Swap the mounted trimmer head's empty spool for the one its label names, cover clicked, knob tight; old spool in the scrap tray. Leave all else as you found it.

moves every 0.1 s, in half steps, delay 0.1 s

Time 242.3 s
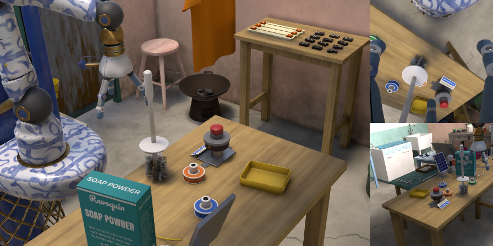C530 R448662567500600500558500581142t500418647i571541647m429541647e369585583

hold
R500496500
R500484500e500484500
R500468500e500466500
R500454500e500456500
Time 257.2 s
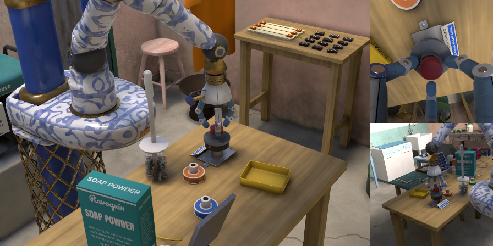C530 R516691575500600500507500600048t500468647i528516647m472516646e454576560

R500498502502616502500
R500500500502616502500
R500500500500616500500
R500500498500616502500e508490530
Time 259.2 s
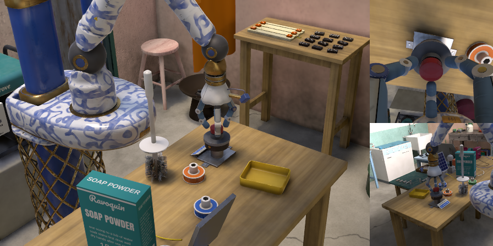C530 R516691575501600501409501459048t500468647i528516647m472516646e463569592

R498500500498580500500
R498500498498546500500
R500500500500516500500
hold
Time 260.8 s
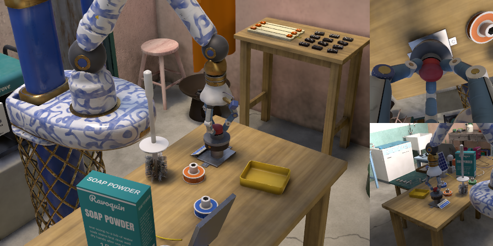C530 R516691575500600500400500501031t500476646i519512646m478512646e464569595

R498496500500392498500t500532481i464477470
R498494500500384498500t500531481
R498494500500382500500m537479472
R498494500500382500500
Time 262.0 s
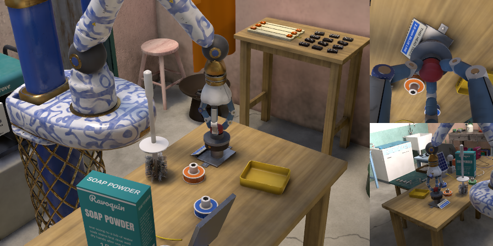C530 R516691575500600500581500442030t500477646i519512646m480512646e460569580

R500492498500382500500
R500492498500382498500
R500492498500382498500
R500492498500382498500
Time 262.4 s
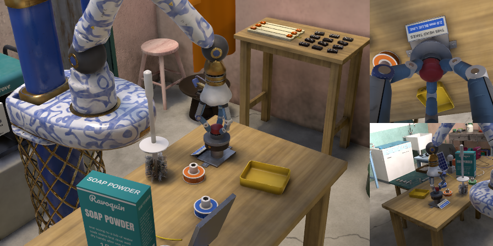C530 R516691575500600500597500523030t500477646i519512646m480512646e458571574

R500492498500382500500
R500490498500382498500e486514461
R500490500500382498500e484516459
R500490500500382498500
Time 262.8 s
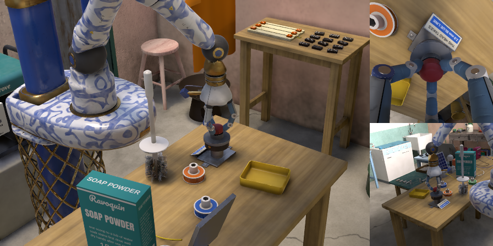C530 R516691574500600500547500588030t500478646i519512646m480513646e456573567

R502490500500382498500
R502488500500382498500
R500488500500382498500
R500486500500382498500i462478469m536478471
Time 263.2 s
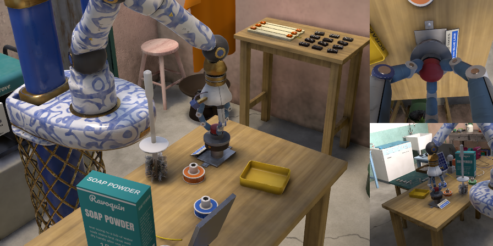C530 R516692574499600500464500593030t500478646i519512646m480513646e454577558

R500484500500384498500
R500482502500398498500
R500482502500418498500
R500482502500452498500
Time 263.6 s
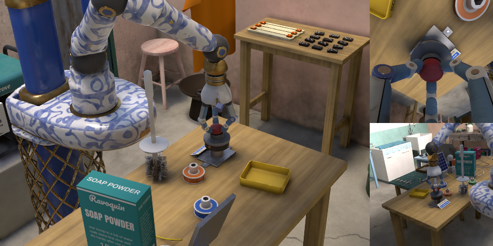C530 R516691574499600500409500542030t500478646i518513646m479512646e452583550

hold
hold
hold
R500490502t500524487i470481479m530482480
R500494502502502500500t500509497i489493495m511493495
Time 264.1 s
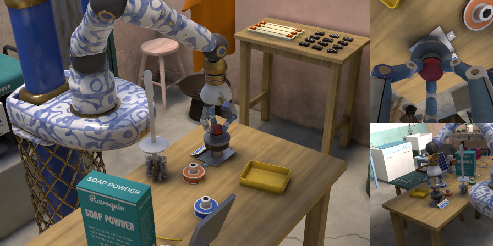C530 R516691574500600500404500529031t500478646i518513646m479512646e451584548

R500492502502504500500t500499500i501500500m499500500
R498492502500508500500t500499500i501500500m499500500
R498494502500516500500t500498499i501500499m499500499
R498498500500526500500t500498499i500500499m499500499e500498502
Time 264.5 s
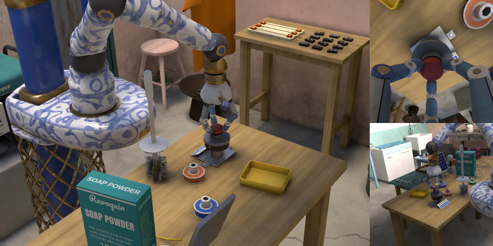C530 R516691574500600500405500531036t500476646i521515647m477514647e451584549

R498500500500546502500t500495500i504503499m495502500
R498502500502568502500t500494500i507503499m495503500
R500500500502590502500t500495501i506502500
R500500500500606502500i503500500
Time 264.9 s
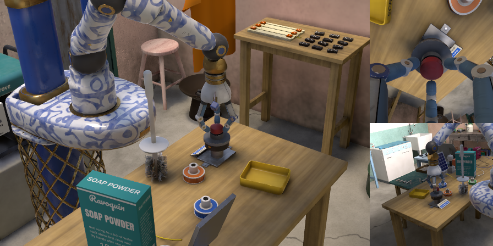C530 R516691574500600500425500566046t500470646i526517646m473515646e452582551

R500500500500616502500
R498500500500616500500
R498500500500616500500
R500498500500616502500
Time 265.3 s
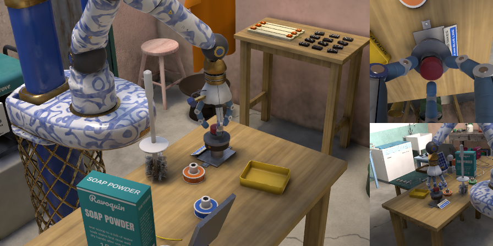C530 R516691574500600500497500600049t500468646i528517646m472516646e454576560

R502498500500618502500
R500500500500618502500
R498500500500616500500e506490530
R500500500500616500500
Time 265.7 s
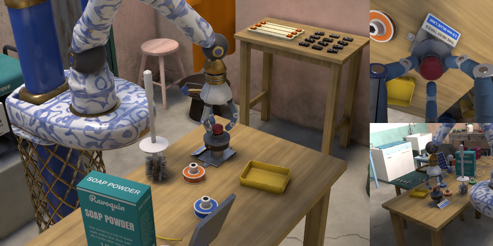C530 R516691574500600500565500576049t500468646i528517646m472516646e456572569

R500500500502616500500
R500498500502616500500
R498498500500616502500
R500500500500616502500
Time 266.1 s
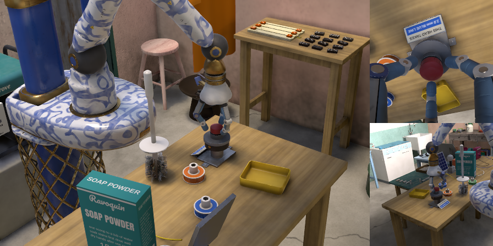C530 R516690574500600500600500491049t500468646i528517646m472516646e458570575

R502500500500616502500
R500500498500616500500
R498500500500616500500
R498500500500616500500
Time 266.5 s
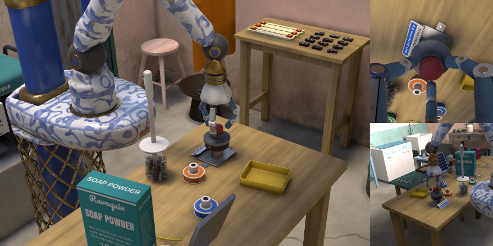C530 R516691574500600500560500420049t500468646i528517646m472516646e460569581

R500500500500616502500
R500500500500616502500
R500500500500618500500e505498520
R500498500500618500500
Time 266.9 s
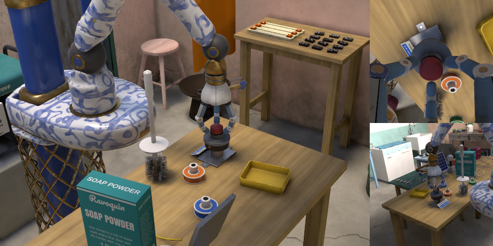C530 R516691575500600500481500402049t500468646i528517646m472516646e461569587

R500498498500616500500
R500500500500616502500
R500500500500616502500
R500500500500614502500
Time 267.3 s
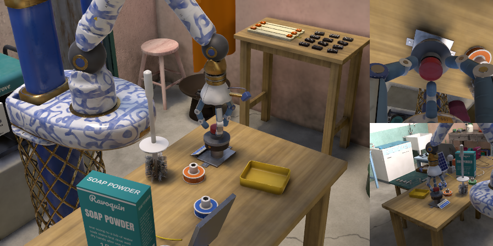C530 R516690575500600501414500450049t500468646i528517646m472516646e463569591

R500500500500600500500
R500500500498580500500
R498500500498546500500
R500500500500516500500
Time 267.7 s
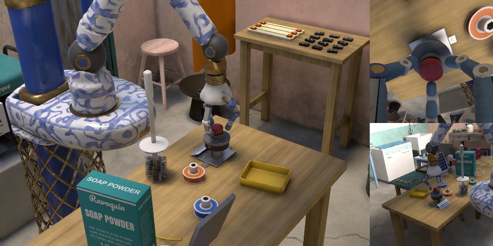C530 R517690575500600500401500513049t500468646i528517646m472516646e464569596

hold
R500500500500500500500
hold
hold
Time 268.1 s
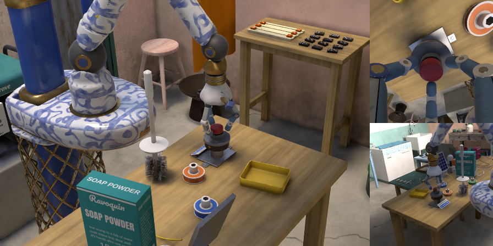C530 R516691575500600500401500516049t500468646i528517646m472516646e464569597

R500498500500498500500t500503500i498499500m502499500
Rt500505500i496497500m504498500
R500500500500496500500
Rt500505500i496498500m504498500
R500500500500498500500t500505500i496498500m503498500
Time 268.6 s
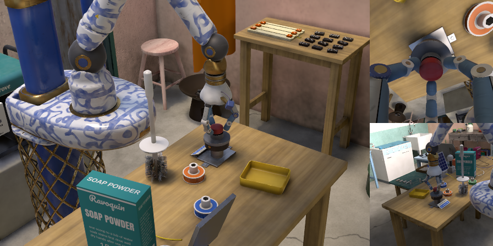C530 R516690575500600500401500515041t500472646i525514646m475515646e464569597

R500498500500496500500t500505500i496498500m503498500
R500500500500494500500t500499500i496498500m504498500
R498500500500488500500t500506498i494496498m506496498
R498500500500464500500t500520491i479487488m522487488
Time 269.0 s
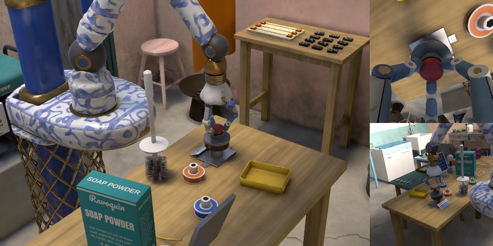C530 R517690575500600500401500512036t500475647i522513647m477514647e464569597

R500500500500436500500t500531483i467480476m534481476
R500498500500410500500t500534479i463478470m537479471
R500496500500392500500t500533480i464478471
R498496500500384498500t500532481m536479472e488498469
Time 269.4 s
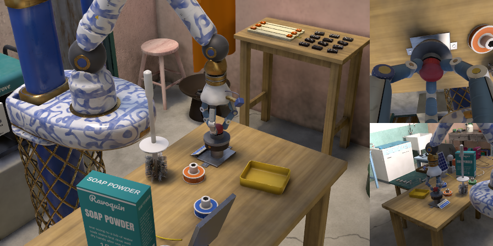C530 R517691575500600500404500471031t500477646i520512645m479512645e464569594

R498496500500382498500
R498494498500382500500
R498494498500382500500
R498494498502382500500
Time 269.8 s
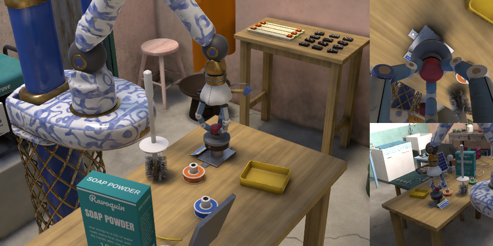C530 R517691575500600500458500409031t500477646i520512645m479512645e462569589

R498494498502382498500
R500494498500382498500
R500494498500384498500
R500494498500384500500
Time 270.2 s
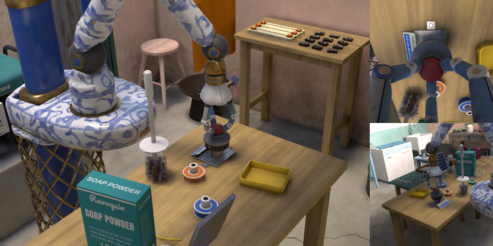C530 R516691575500600500541500409031t500477646i520512645m479512645e460569583

R500494498500382500500
R500494498500382498500e486504467
R500494498500382498500
R500494498500382498500
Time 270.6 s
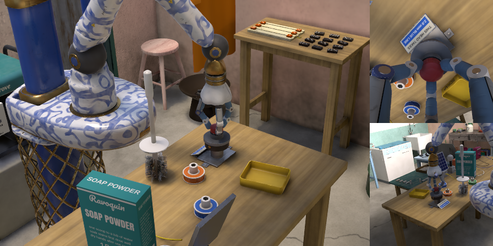C530 R516691575500600500596500470031t500477646i520512646m479512645e459570577

R500494500500382500500
R500494500500382500500
R500494500500382498500
R500492500500382498500
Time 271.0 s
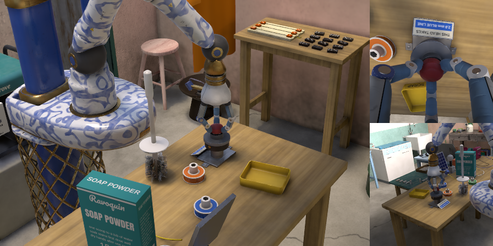C530 R516691574500600500585500552031t500477646i520512646m479512645e457572571

R500496500500382498500e488516459
R502500500500382498500
R500500500500382498500
R500498502498382500500
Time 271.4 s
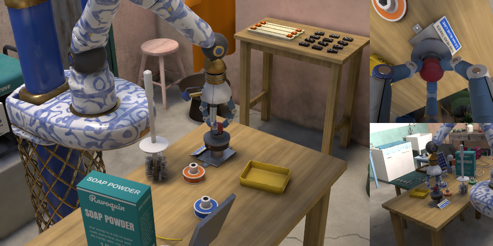C530 R516690574500600501516499599030t500478646i520511645m480513645e454575563

R500496500498382498500
R500496500500382498500
R498496500500386498500
R500496500500400500500e490528461
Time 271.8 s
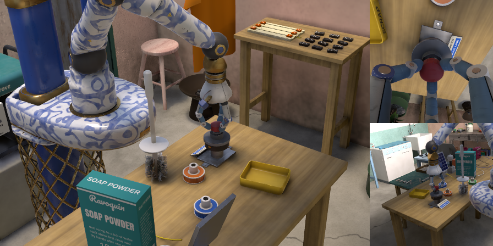C530 R516690574500600500445500584030t500478646i520511645m480513645e452579555

R500496500498418500500
R500498500500452500500
R498500500500482500500
hold
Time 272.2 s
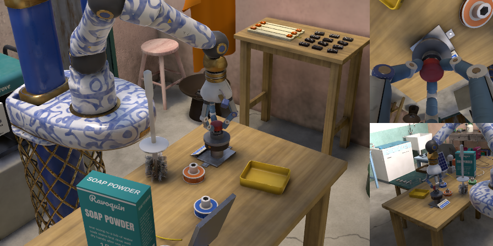C530 R516689574500600500404500530030t500478646i520511645m480513645e451584548

R500500500
R500494502
R502476506500504500500
R505456514500510500500
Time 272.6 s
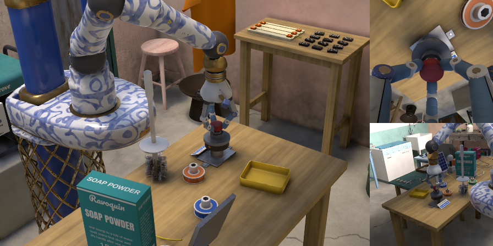C530 R516689574500600500404500529030t500478646i520511645m480513645e451584548

R516446541500528500500m534477473
R526450569500546500500
R535474590500562500500
R536502596502570502500
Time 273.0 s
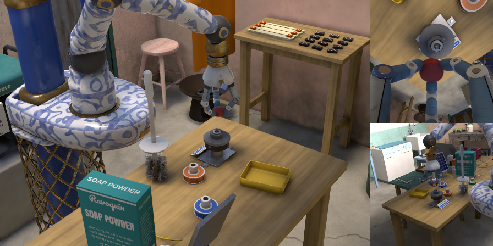C530 R518680580500600500409500542030t500478646i520511645m480512645e451578555

R533536588502574502500e571508548
R528566574502576500500e575522542
R521590553500576500500
R512600537500574500500
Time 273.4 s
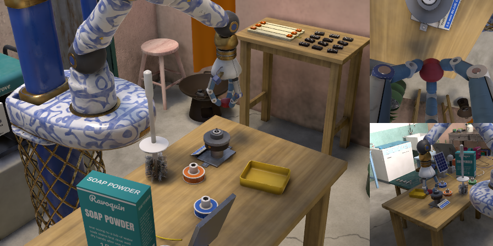C530 R526685601500600500446500584030t500478646i520512645m480512645e466579566

R507600522502568500500
R503594512502558500500
R500572506500538500500
R500548502500518498500
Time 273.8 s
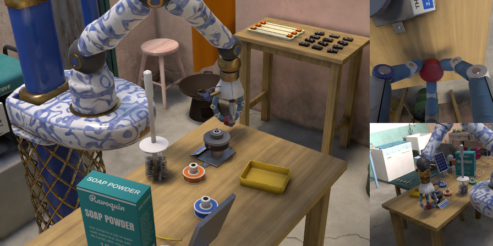C530 R528706606499600501492499600030t500478646i520512645m480512645e479587573

R500528500
R500518500
R500510500
hold
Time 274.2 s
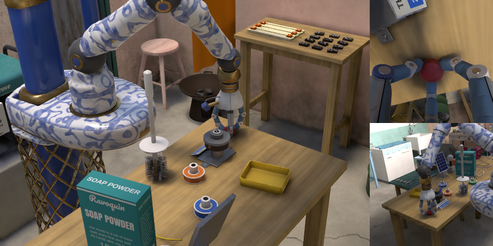C530 R528714606500600500500500600030t500478646i520512645m480512645e483590575

hold
hold
R500500500
R500502500
hold
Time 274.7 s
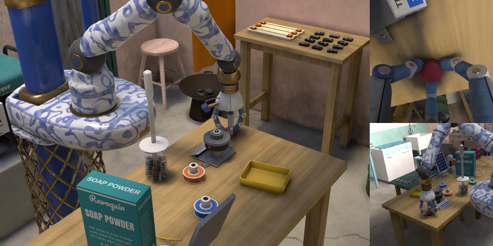C530 R528715607500600500500500600030t500478646i520512645m480512645e483591575

hold
R498500500
hold
Rt500524487i471483480m528482482
Rt500509497i489494496m510493496
R500498500t500499500i500500501m500500501
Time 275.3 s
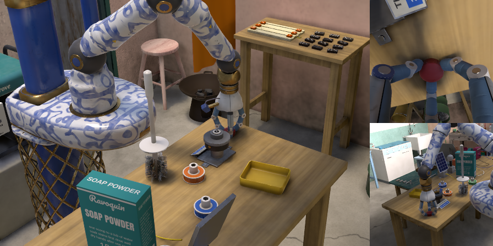C530 R528715607500600500500500600031t500477646i520512645m479512645e483591575

R500496500t500499500i501500500m499500500
Rt500499499i501500499m499500499
Rt500499499i501501499m499501499
Rt500495500i504503500m496503500
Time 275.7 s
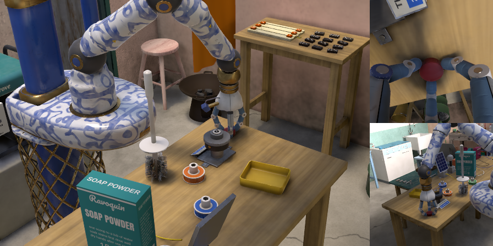C530 R528715607500600500500500600036t500474646i522513646m477513646e483590575

Rt500493500i506504500m494504500
Rt500494501i505503501m496502501
R500494500m497501501
R500474498t500493500i506503500m494503500
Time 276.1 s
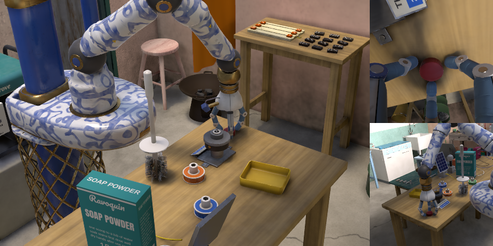C530 R528715607500600500500500600049t500467646i528516646m472516646e483590575

R496452500t500489500i510505500m490505500
R486426503500504500500
R474412506500508502500m495503500
R464404506500512502500
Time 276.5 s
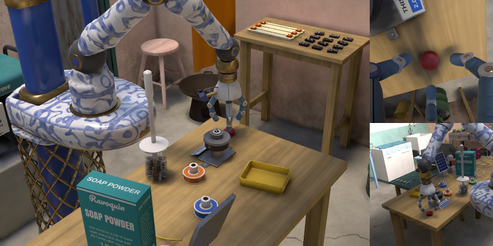C530 R526703607501600500502500600069t500457647i536521647m463521646e478585575

R456406507500516500500
R452408505498520500500
R452412497498522502500
R457418484500522502500
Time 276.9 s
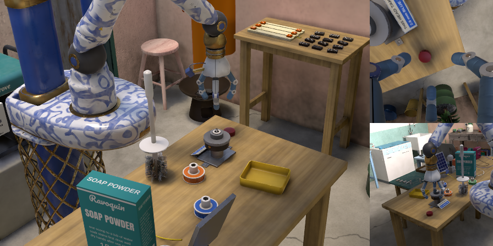C530 R517683608501600500514500599071t500456647i538521646m463522646e461571579

R468428470502520502500e425464518
R487454449500520502500e452482503
R506480432500522502500
R521510421500522502500
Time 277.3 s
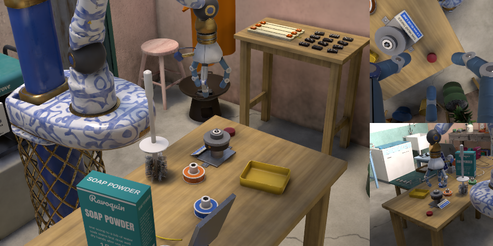C530 R512671600501600500529500596071t500456647i538522646m463522646e446563583

R527532414500520502500
R523548415500520500500
R513554419500518500500
R500546436500514500500
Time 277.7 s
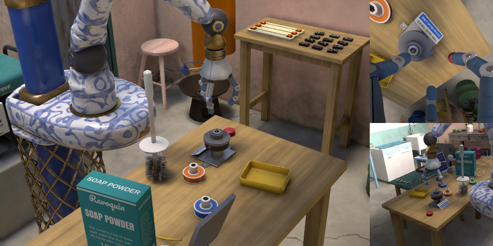C530 R517678583500600501543499590071t500456647i538522646m463522646e450567574

R495534454498510498500
R495518476
hold
hold
